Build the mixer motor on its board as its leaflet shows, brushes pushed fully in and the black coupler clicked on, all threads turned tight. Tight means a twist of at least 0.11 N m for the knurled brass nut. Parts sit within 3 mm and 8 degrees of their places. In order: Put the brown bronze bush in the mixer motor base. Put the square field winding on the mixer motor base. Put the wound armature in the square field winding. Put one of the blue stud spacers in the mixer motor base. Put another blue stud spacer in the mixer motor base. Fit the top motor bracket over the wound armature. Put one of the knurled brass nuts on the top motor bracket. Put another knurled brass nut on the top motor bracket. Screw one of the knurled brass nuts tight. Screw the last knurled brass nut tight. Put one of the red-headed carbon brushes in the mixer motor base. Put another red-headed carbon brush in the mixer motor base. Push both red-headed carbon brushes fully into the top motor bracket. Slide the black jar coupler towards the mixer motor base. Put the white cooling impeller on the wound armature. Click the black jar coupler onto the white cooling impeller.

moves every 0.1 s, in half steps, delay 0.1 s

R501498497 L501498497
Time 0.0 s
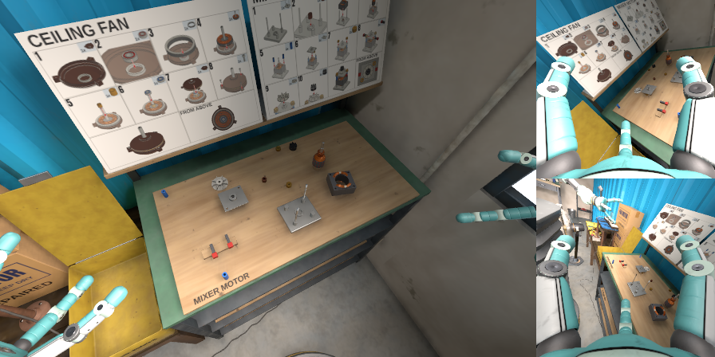C555 R589582294400507498500522598142t500418647i571541647m429541647e676542241 L432586270535507593593487466142t500582647i571459647m429459647e401555150

R495498493
R488496490
R470496482
R449498472
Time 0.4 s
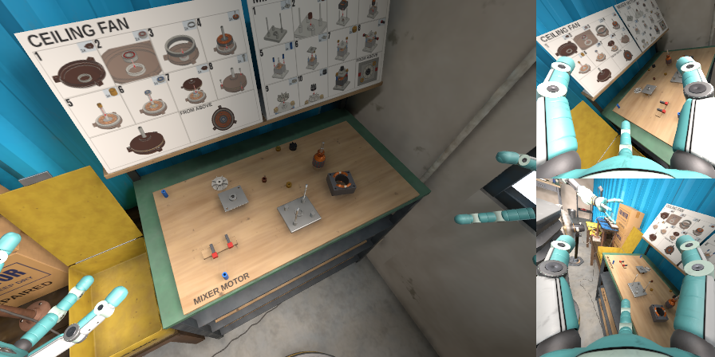C555 R587582293400507498500522598142t500418647i571541647m429541647e676542241 L432586270535507593593487466142t500582647i571459647m429459647e401555150

R435498465
R430498462
R440498467
R458498475
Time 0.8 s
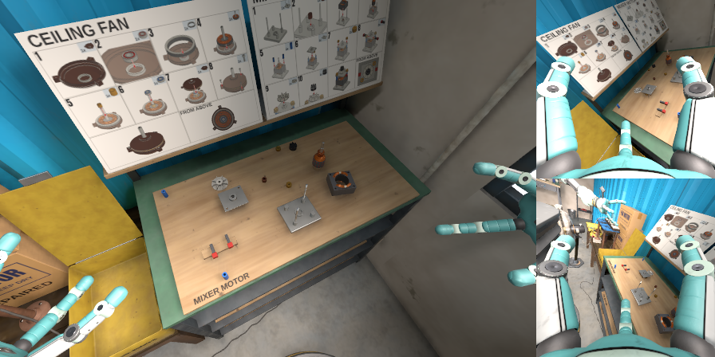C555 R575582287400507498500522598142t500418647i571541647m429541647e674541243 L432586270535507593593487466142t500582647i571459647m429459647e401555150

R477498485
hold
hold
hold
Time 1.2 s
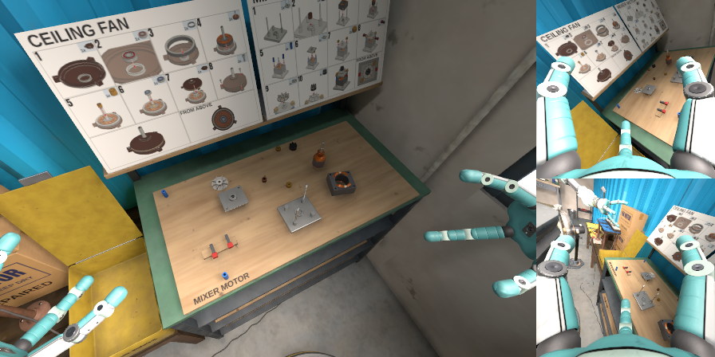C555 R571582285400507498500522598142t500418647i571541647m429541647e673541245 L432586270535507593593487466142t500582647i571459647m429459647e401555150

hold
hold
R503494497
hold
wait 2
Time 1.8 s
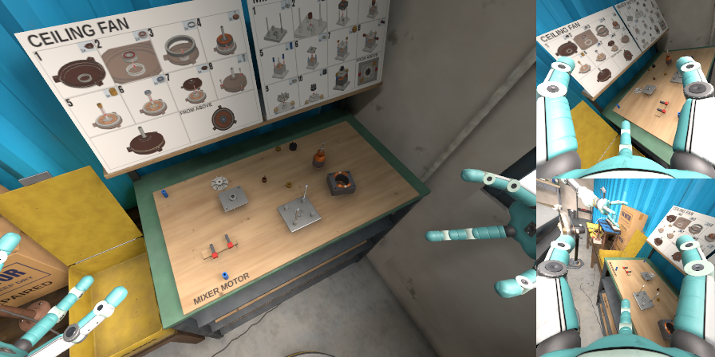C555 R571582285400507498500522598142t500418647i571541647m429541647e673541244 L432586270535507593593487466142t500582647i571459647m429459647e401555150

hold
Re494488507
Re479462519
Re465440531
Re454426537
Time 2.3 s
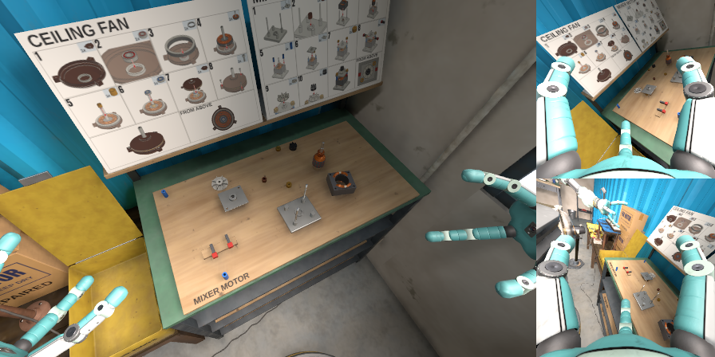C555 R571582284400507498500522598142t500418647i571541647m429541647e672538245 L432586270535507593593487466142t500582647i571459647m429459647e401555150

Re445428542
Re438430545
Re430434546
Re422438549
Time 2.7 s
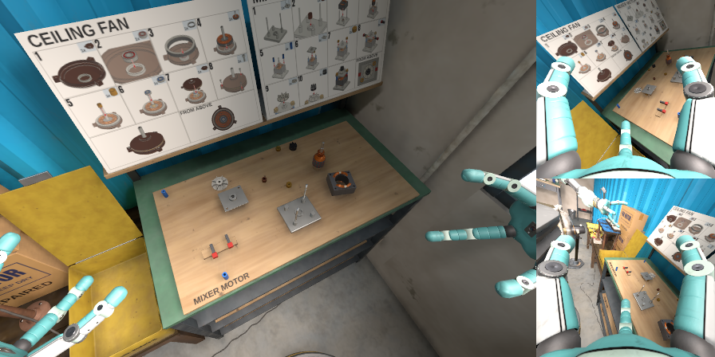C555 R571582284400507498500522598142t500418647i571541647m429541647e663525253 L432586270535507593593487466142t500582647i571459647m429459647e401555150

Re416446549
Re412452550
Re408462550
Re405468549
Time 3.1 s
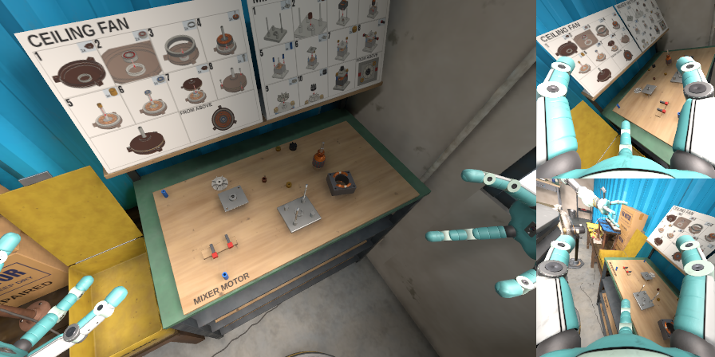C555 R571582284400507498500522597142t500418647i571541647m429541647e648514261 L432586270535507593593487466142t500582647i571459647m429459647e401555150

Re423482540
hold
hold
hold
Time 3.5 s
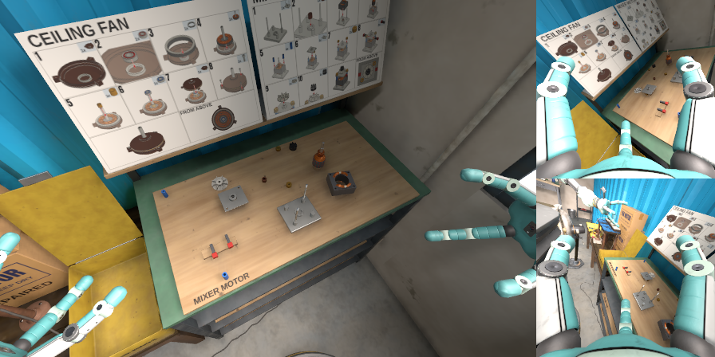C555 R571582284400507498500522597142t500418647i571541647m429541647e634509268 L432586270535507593593487466142t500582647i571459647m429459647e401555150

R504496499t500502500i498499500m502499500 L504494499t500497500i498501500m502501500
R502494499t500511500i491495500m509495500e507500495 L502494499t500489500i490506500m510506500
Rt500512500i490494500m510494500 Lt500488500i490506500m510506500
Rt500510499i491495499m509495499 L501496497t500490500i491505500m509505500
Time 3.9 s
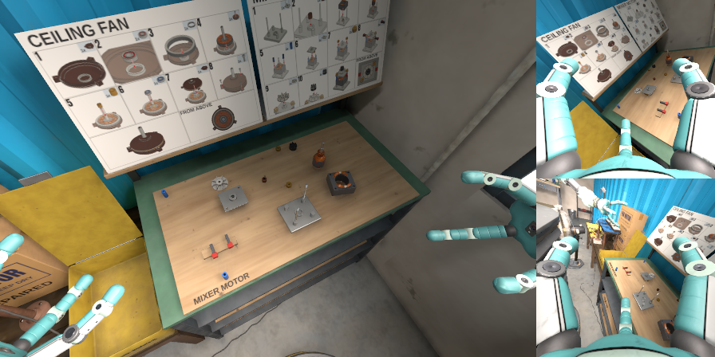C555 R571581284400507498499522597133t500425647i565537647m435537647e634509268 L432586270535507593593487466133t500574647i564463647m436463647e401555150

Rt500507499i491495499m509495499 Lt500493500i491505500m509505500
Rt500505500i490494500m510494500 Lt500495500i490506500m510506500
Rt500505500i489494500m511494500 Lt500495500i491505500m509505500
Rt500506500i489494500m511494500 Lt500494500i490505500m510505500
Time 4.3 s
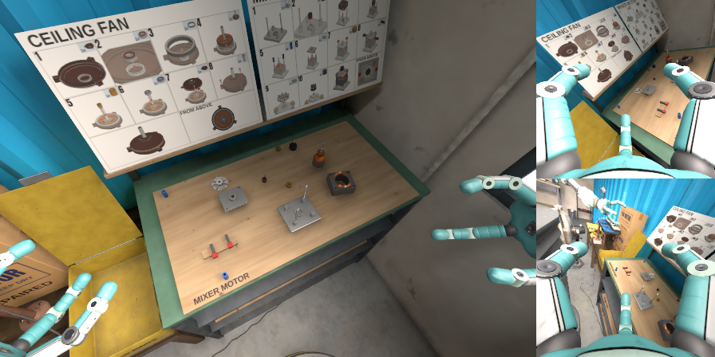C555 R571581284400507498499522597108t500435646i553530647m447530647e635509268 L432586270535507593593487466108t500565647i553470647m447470647e401555150

Rt500508500i490494500m510494500 Lt500493500i490506500m510506500
Rt500508500i490494500m510494500 L503494497t500492500i490506500m510506500
Rt500509500i496497500m504497500 Lt500492500i492505500m508505500
Rt500509500i496497500m504497500 Lt500492500i496503500m504503500
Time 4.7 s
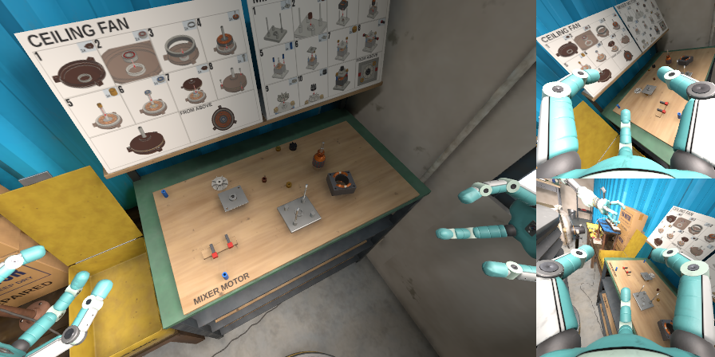C555 R571581284400507498499522597083t500444646i540523647m460523647e635509268 L432585270535507593593487466085t500556647i541476647m459476647e401555150

Rt500509500 Lt500492500i497502500m503502500
Rt500505500 Lt500491500
Rt500505500 Lt500492499i487508497m514508497
Rt500504500i493497499m507497499 Lt500496500i499500500m501500500 B502499500
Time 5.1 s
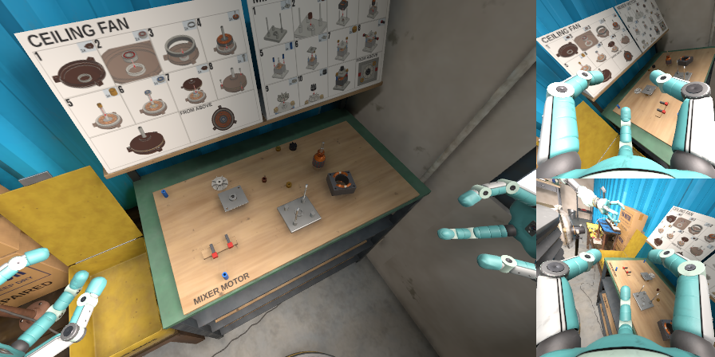C555 R571581284400507498499522597073t500454646i538522647m462521647e635509268 L432585270535507593593487466071t500545647i537479647m463479647e402555150

Rt500501500i499500500m501500500 Lt500499500 B511494501
Rt500501500 B524488502
B537482503
B544479503
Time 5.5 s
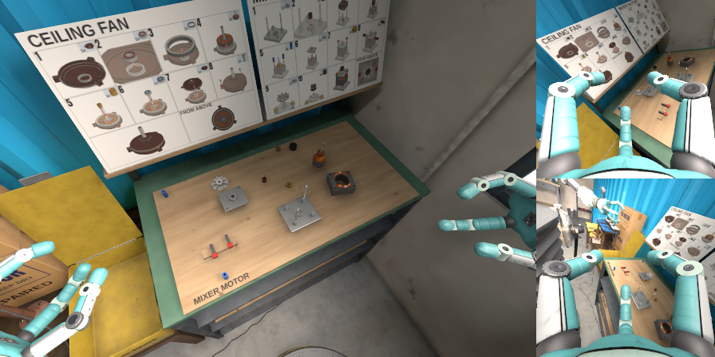C555 R572580290400507498499521598069t500456646i536521646m464521646e636510273 L433585274534506594593487467069t500543647i536479647m464479647e403555154

R505504513 B545478503
R503500501500500500500 B539480502
B527486502
B513494501
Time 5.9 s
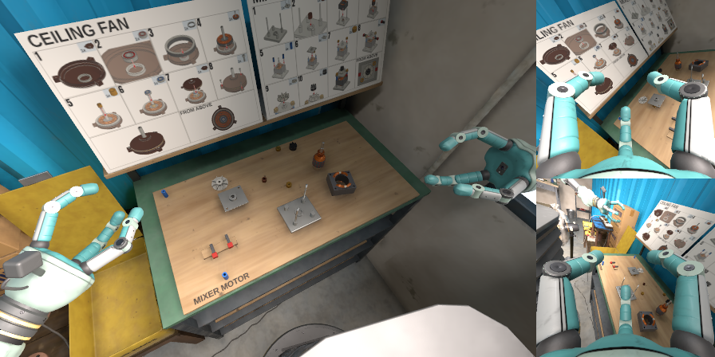C555 R576582314400507497498523597069t500457646i537521647m463521647e640510293 L438586297534508594594487467069t500543647i537479647m463479647e407555173

hold
hold
hold
R500502511
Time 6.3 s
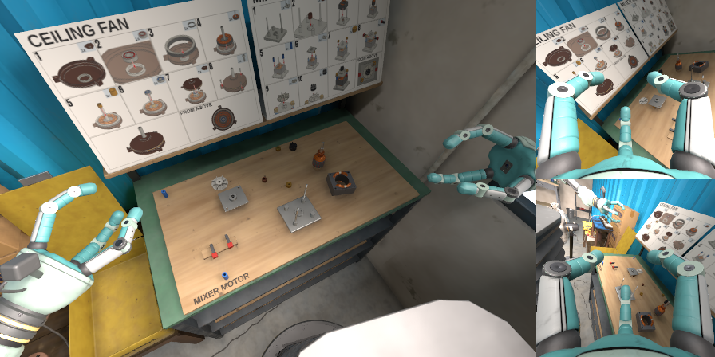C555 R576580311400507497498522598069t500457646i537521647m463521647e641509296 L437585294534507594594487467069t500543647i537479647m463479647e409555175

hold
hold
hold
hold
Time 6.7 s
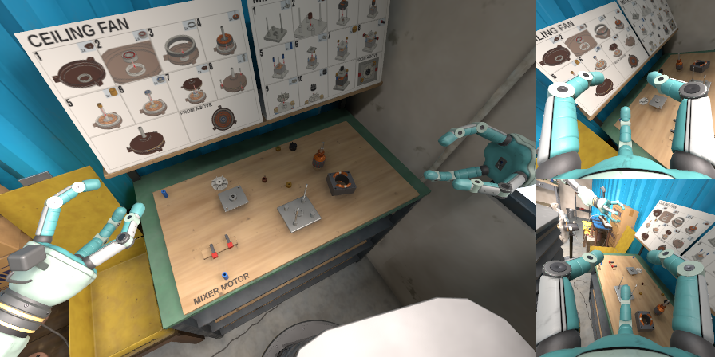C555 R576582314400507497498522597069t500457646i537521647m463521647e640510297 L438586297534507594594487467069t500543647i537479647m463479647e408555176

hold
hold
hold
Rt500493500i506504500m494504500 L509506507497500497500t500493500i494504500m506504500
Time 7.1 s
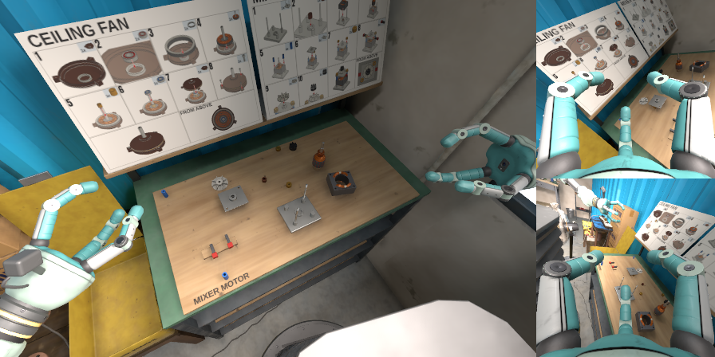C555 R576581313400507497498522598069t500457646i537521647m463521647e640509297 L437585296534507594594487467069t500543647i537479647m463479647e408555176

Rt500485500i513508500m487508500 L516514515493498492500t500488500i489506500m511506500
Ri512507500m488507500 L528526528486498486500t500488500i489506500m511506500
L535534540482496481500t500488500i489506500m511506500
L538540543481496479500t500494498i492505497m508505497
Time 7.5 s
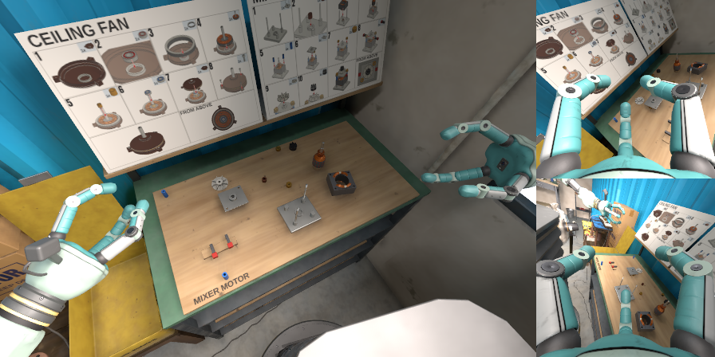C555 R576581313400507497498522597096t500443647i548528647m452528647e640509297 L441589300533510594593480469046t500531647i527484647m473484647e407557179

L538540543481496479500t500481492i477514488m523514488
L536540540480496482500t500495499i494504498m506504498
L537540542480494480500t500488495i486508493m514508493
L541544546479492478500t500508504i510494506m490494506
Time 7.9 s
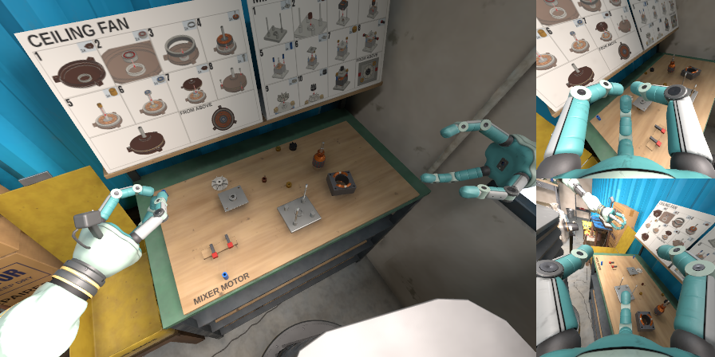C555 R576581313400507497498522597099t500442647i550529647m450529647e640509297 L447597309533518593590464475014t500517643i512493642m488493642e405562190

L545550551476492475500
L550558558473490474500
L551560562472488472500e503514610
L554562563472486472500
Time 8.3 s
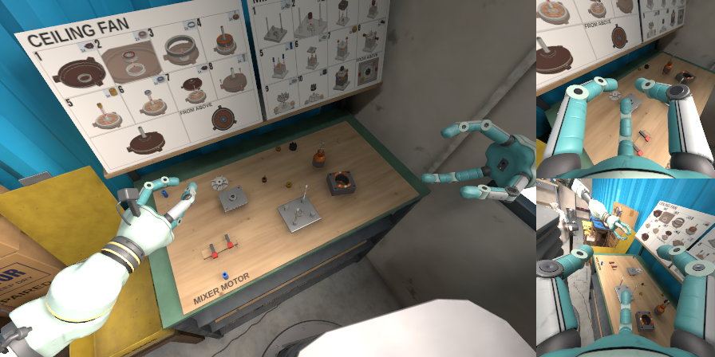C555 R576581313400507497498522598099t500442647i550529647m450529647e640509297 L456608319532527591584447487031t500524646i520489646m480489646e404567206

L554560563472486472500
L556562562472484472500
L554560563472484472500
L554560563472482472500
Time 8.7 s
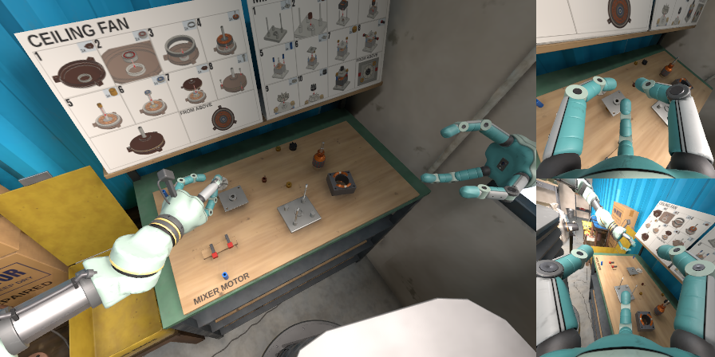C555 R576581313400507497498522597099t500442647i550529647m450529647e640509297 L466620331529538588572431505032t500524646i521488647m479488647e407570227

L554560563472482472500
L556562562473480474500
L555560565473480474500
L555560565474478476500
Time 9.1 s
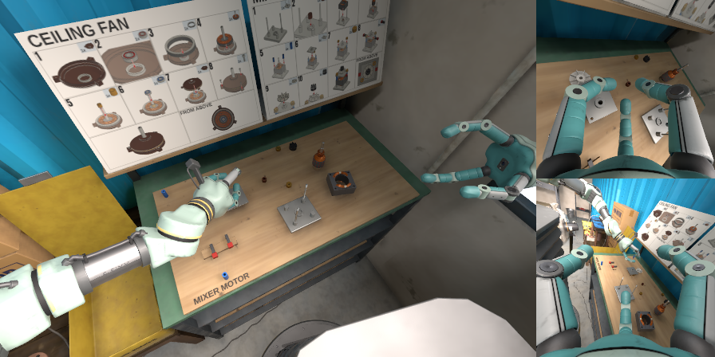C555 R576581313400507497498522597099t500442647i550529647m450529647e640509297 L476633344527548583557422526032t500524646i521488647m479488647e414575245

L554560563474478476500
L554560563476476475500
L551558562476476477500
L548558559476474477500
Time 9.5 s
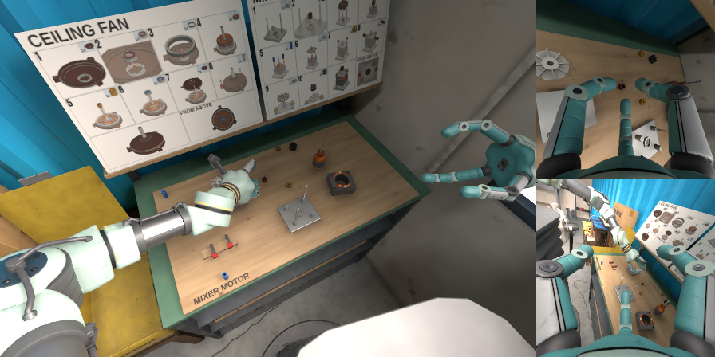C555 R576581313400507497498522597099t500442647i550529647m450529647e640509297 L486645356524558578539421547032t500524646i521488647m479488647e426580262

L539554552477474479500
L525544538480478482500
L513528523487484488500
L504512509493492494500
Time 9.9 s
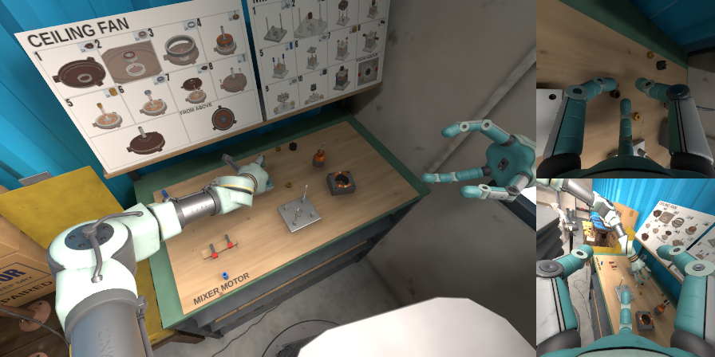C555 R577581313400507497498522597099t500442647i550529647m450529647e640509297 L493655365520566572520425563032t500524646i521488647m479488647e440584273

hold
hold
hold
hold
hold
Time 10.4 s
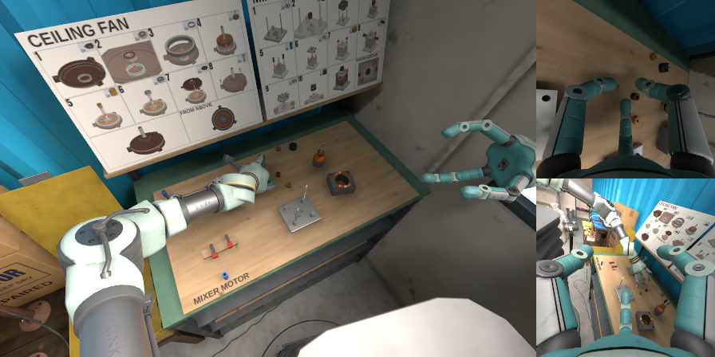C555 R576581313400507497498522597099t500442647i550529647m450529647e641509297 L493656366520567572517426565032t500524646i521488647m479488647e442585275

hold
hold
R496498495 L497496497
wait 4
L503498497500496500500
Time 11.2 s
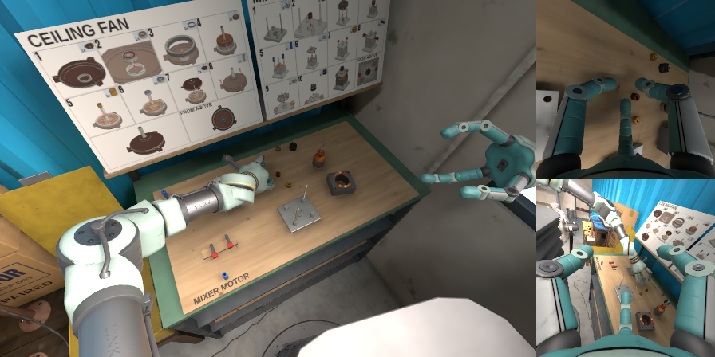C555 R576581313400507497498522597099t500442647i550529647m450529647e640509297 L493656366520567572518426564032t500524646i521488647m479488647e442585275

L507498495498490501500
L517498494497482499500
L523496493496474500500
L527498492498468501500
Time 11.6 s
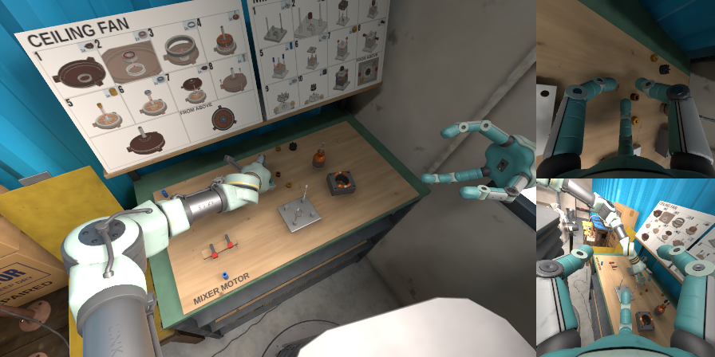C555 R576581313400507497498522597099t500442647i550529647m450529647e640509297 L494656366516568572514426566032t500524646i521488647m479488647e443586275

L529498493498464501500
L529498491500464500500
L529496493502466499500
L523496493503472501500
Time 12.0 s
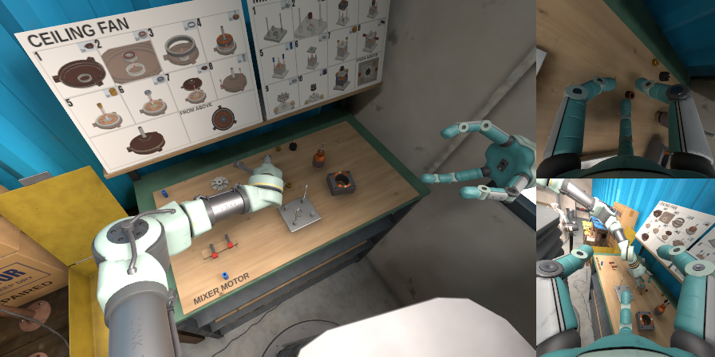C555 R576581313400507497498522597099t500442647i550529647m450529647e640509297 L499656365500569573499427569032t500524646i521488647m479488647e450591278

L518496495503476501500
L509498495503484501500
L507498495503490501500
hold
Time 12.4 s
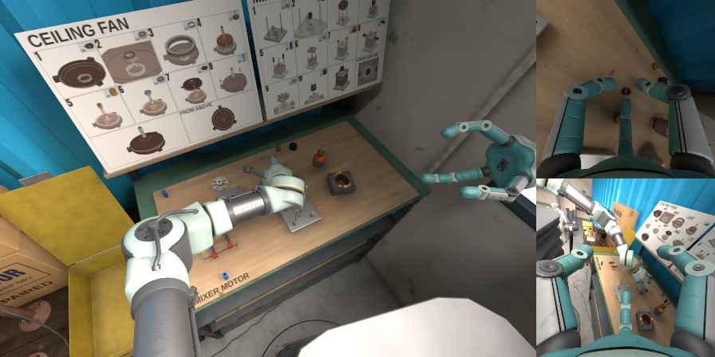C555 R576581313400507497498522597099t500442647i550529647m450529647e640509297 L503656365488568573488426567032t500524646i521488647m479488647e457595280

hold
hold
hold
L503498501
L505500509
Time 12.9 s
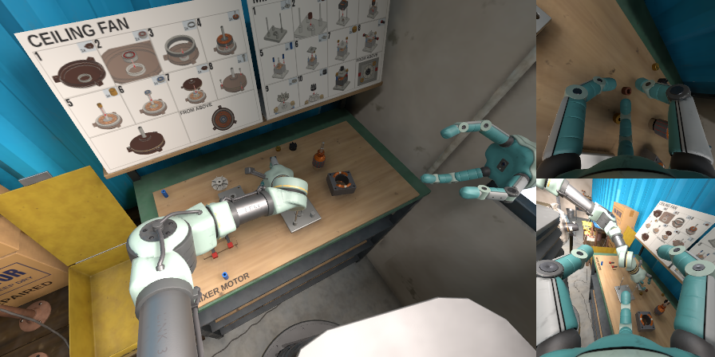C555 R576581313400507497498522597099t500442647i550529647m450529647e640509297 L503656364486567573487426566032t500524646i521488647m479488647e458595280

L511504517
L514508527
L519512527
L516516524
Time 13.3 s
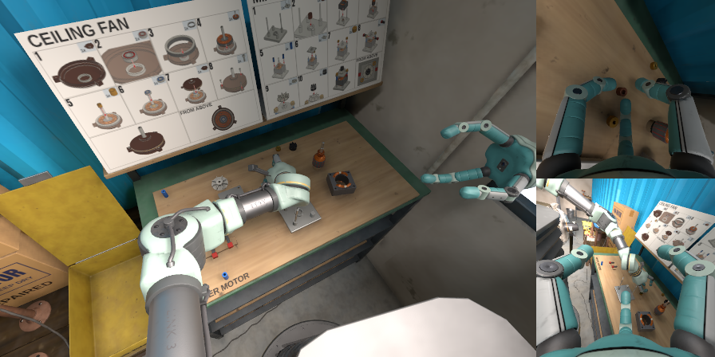C555 R576581313400507497498522597099t500442647i550529647m450529647e640509297 L506658368486567573487426566032t500524646i521488647m479488647e461596282

L509514514
R499496496 L501510504
L499504498
hold
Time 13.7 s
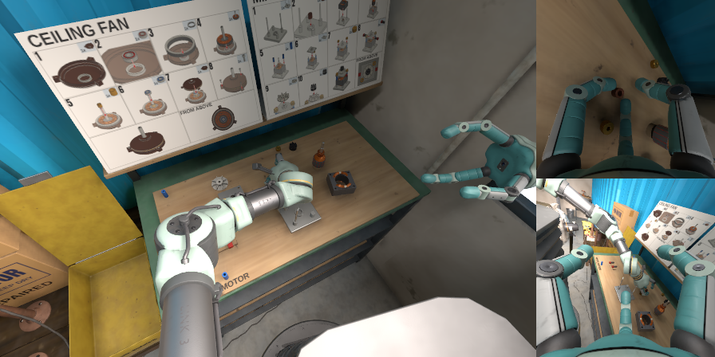C555 R576581313400507497498522597099t500442647i550529647m450529647e640509297 L507661371486567573488426566032t500524646i521488647m479488647e466597283

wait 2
Li497501500m503501500
hold
Li498502500
Li498502500m502502500
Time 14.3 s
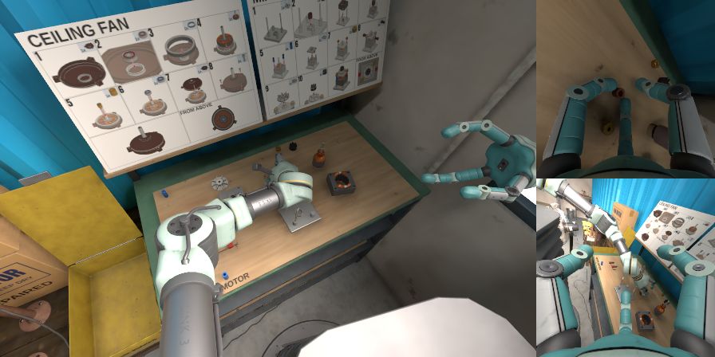C555 R576581313400507497498522597099t500442647i550529647m450529647e640509297 L507661371486567573487426566030t500524646i519489647m481489647e466597283

Li498502500m502502500
Li497501500m502502500
Li497501500m503501500
Li497501500m503501500
Li498502500m503501500
Li498502500m502502500
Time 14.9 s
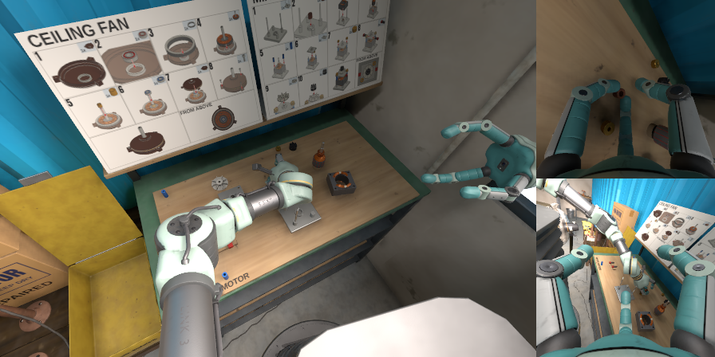C555 R576581313400507497498522597099t500442647i550529647m450529647e640509297 L507661371486567573487426566024t500524646i515491647m485491647e466597283

Lm502502500
Li497501500m503502500
Li497500500m503501500
L499492496i496499500m504500500
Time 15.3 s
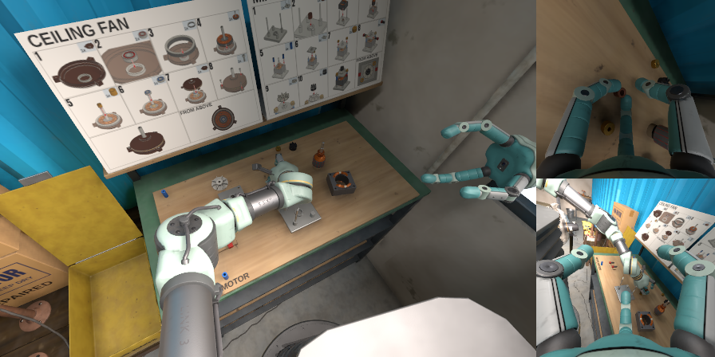C555 R576581313400507497498522597099t500442647i550529647m450529647e640509297 L507661371486567573487426566022t500524646i515492648m486493648e466597283

L500484494i495499499m505500499
L501466485499502498500i495500499
L504446471499508498500
L505428457500512500500
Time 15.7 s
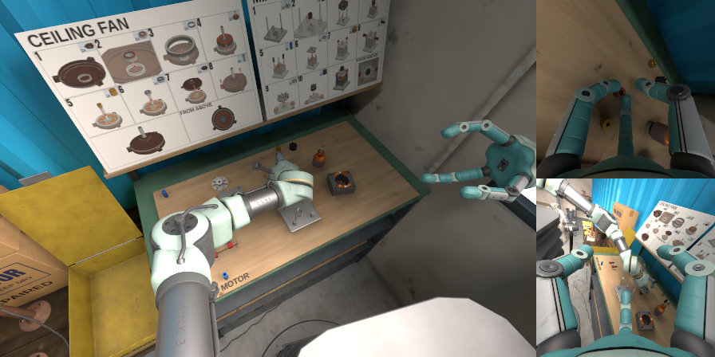C555 R576581313400507497498522597099t500442647i550529647m450529647e640509297 L508658370487567573488426566022t500524646i514491649m486492648e465596283

L506422448498514501500
L508418443498516501500
L508420443497516499500
L511430440498516501500
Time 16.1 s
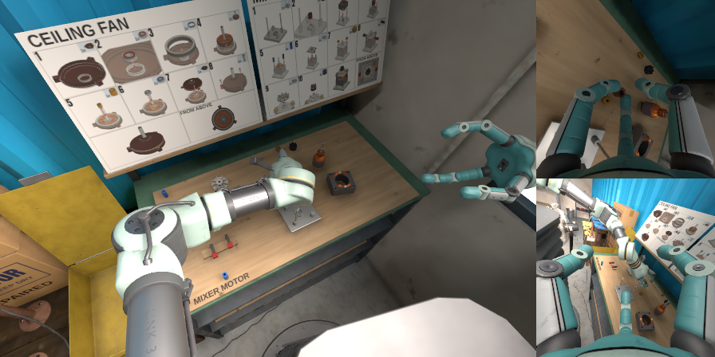C555 R576581313400507497498522597099t500442647i550529647m450529647e640509297 L509643360494568573494427568022t500524646i514491649m486492648e455589282

L513448439500516500500
L520472435500516500500
L522492434500516500500
L529516429500516500500
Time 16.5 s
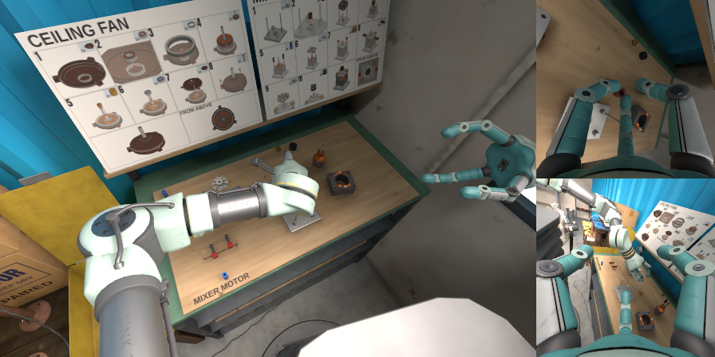C555 R576581313400507497498522597099t500442647i550529647m450529647e640509297 L513635349502568573501427568022t500524646i514491649m486492648e448584279

L533538428500516500500
L535558429500516500500
L534568438502516499500
L529564457502516499500
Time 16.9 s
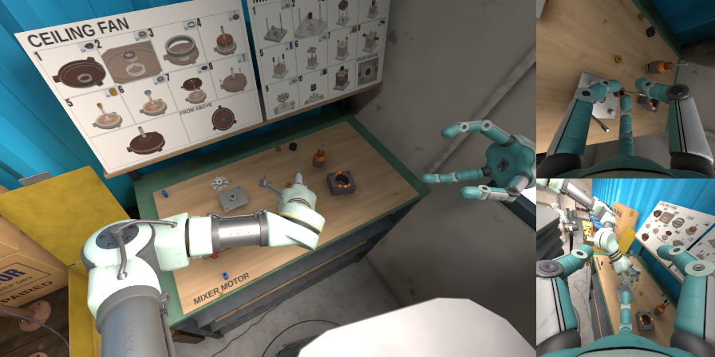C555 R576581313400507497498522597099t500442647i550529647m450529647e640509297 L519643336509568573509427567022t500524646i514491649m486492648e446590276

L518550485502512499500
L507530502502508499500
L501514504
hold
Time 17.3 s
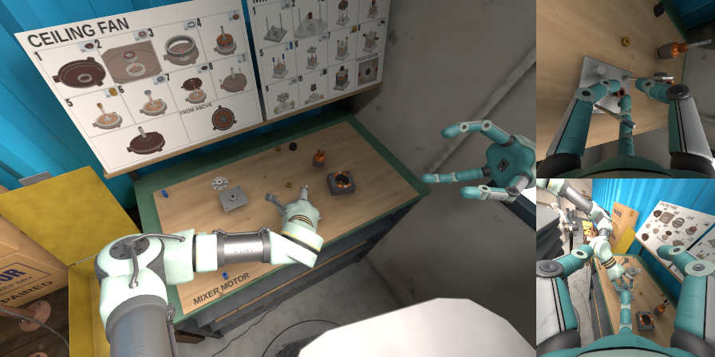C555 R576581313400507497498522597099t500442647i550529647m450529647e640509297 L522652333515567573513426566022t500524646i514491649m486492648e447597274

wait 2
L499500498
L498504501
L500512500501500502500
L500516500501500504500
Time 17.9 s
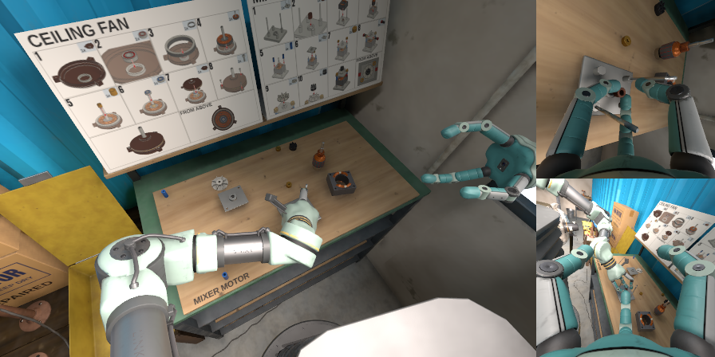C555 R576581313400507497498522597099t500442647i550529647m450529647e640509297 L522653334515567573513426566022t500524646i514491649m486492648e447597273

L500518500
L498516501
L499512498
L499508498
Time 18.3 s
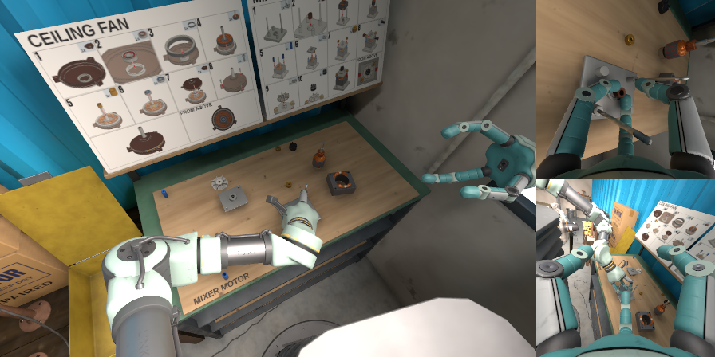C555 R576581313400507497498522597099t500442647i550529647m450529647e640509297 L523656334514567573515426565022t500524646i514491649m486492648e449599273

hold
hold
Li496499499
hold
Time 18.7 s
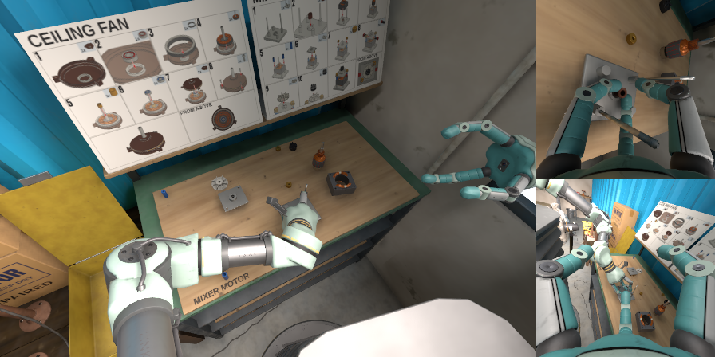C555 R576581313400507497498522598099t500442647i550529647m450529647e640509297 L523657334514567573515426565021t500524646i514493648m486493648e449600273

hold
L498500501i497498500
hold
L496500500
hold
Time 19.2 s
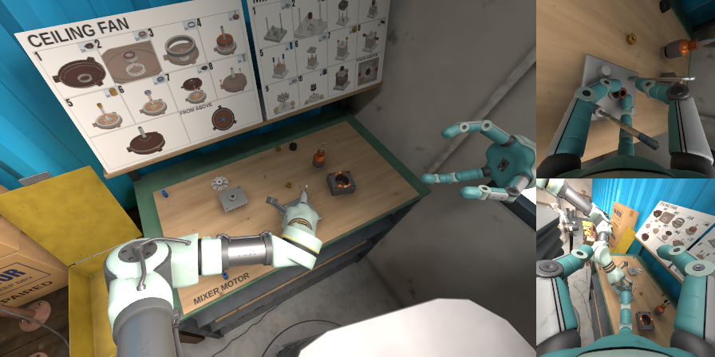C555 R576581313400507497498522597099t500442647i550529647m450529647e640509297 L523657334514567573515426565021t500524646i514493648m486493648e449600273

hold
L497500497
L499500496
L500502496
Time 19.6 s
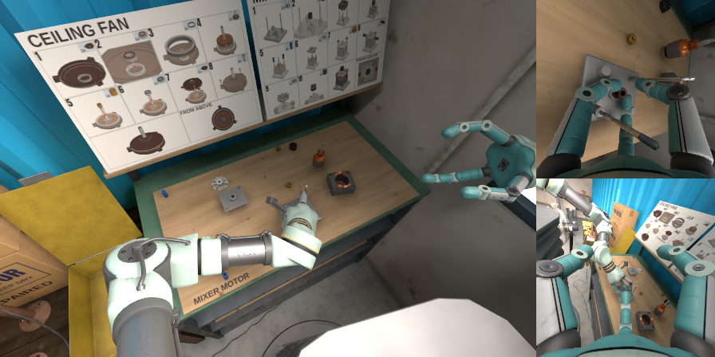C555 R576581313400507497498522597099t500442647i550529647m450529647e640509297 L522657334514567573515426565021t500524646i514493648m486493648e449600273

hold
L502500499
L500500500500500500500
L501500502
